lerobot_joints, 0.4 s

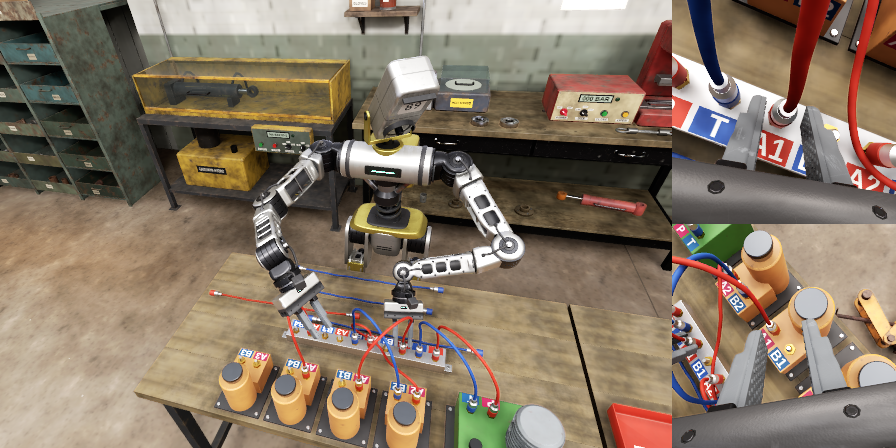R joints 83 17 -64 53 -87 68 -34, 648 -35 1103, 29 61 -74, 90 -43 0, 29. L joints 63 37 -95 110 24 -80 96, 479 142 877, 60 13 -79, 21 -98 0, 29. Torso joints 469. Base. Camera 1146 199 1838, -74 -27 -62, -29 95 -6
{"right_j1.pos": 82.6, "right_j2.pos": 17.2, "right_j3.pos": -64.2, "right_j4.pos": 53.1, "right_j5.pos": -87.2, "right_j6.pos": 68.4, "right_j7.pos": -34.4, "right_grip.pos": 26, "left_j1.pos": 63.3, "left_j2.pos": 36.8, "left_j3.pos": -94.9, "left_j4.pos": 109.9, "left_j5.pos": 23.5, "left_j6.pos": -80.0, "left_j7.pos": 96.4, "left_grip.pos": 26, "t1.pos": 468.8, "forward.pos": 0.0, "left.pos": 0.0, "turn_left.pos": 0.0}

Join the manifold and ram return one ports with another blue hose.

{"right_j1.pos": 81.5, "right_j2.pos": 24.2, "right_j3.pos": -68.3, "right_j4.pos": 69.0, "right_j5.pos": -89.4, "right_j6.pos": 74.2, "right_j7.pos": -26.9, "right_grip.pos": 26, "left_j1.pos": 68.3, "left_j2.pos": 47.6, "left_j3.pos": -96.4, "left_j4.pos": 119.8, "left_j5.pos": 34.3, "left_j6.pos": -73.4, "left_j7.pos": 83.8, "left_grip.pos": 26, "t1.pos": 469.3, "forward.pos": 0.1, "left.pos": 0.0, "turn_left.pos": 0.0}
